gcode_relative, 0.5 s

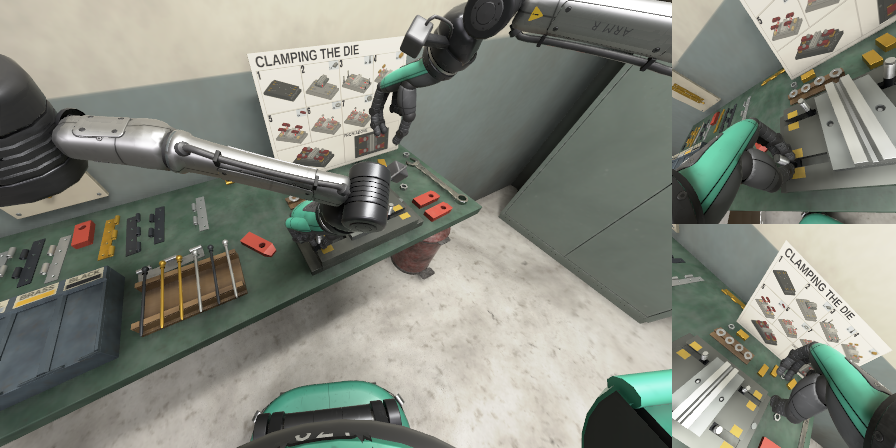R 558 -153 203, 0 0 -100, 87 49 0, 30, tips 15 24 124, 24 69 125, 6 69 125, -10 40 66, -21 39 60. L 413 -3 55, 0 0 -100, -75 -66 0, 1, tips 15 -36 124, 24 -52 125, 6 -54 125, -10 -42 56, -22 -42 51. Base. Camera 144 -7 425, 64 -7 -76, -9 -100 1

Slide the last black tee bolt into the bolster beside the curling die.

T1 G91 G1 X0.0 Y0.0 Z0.0 A0.0 B0.0 C0.0 S30.1
T2 G91 G1 X16.1 Y-38.1 Z-0.1 A0.0 B0.0 C0.0 S0.2
T2 M100 (ring) -0.8 -1.5 -0.4
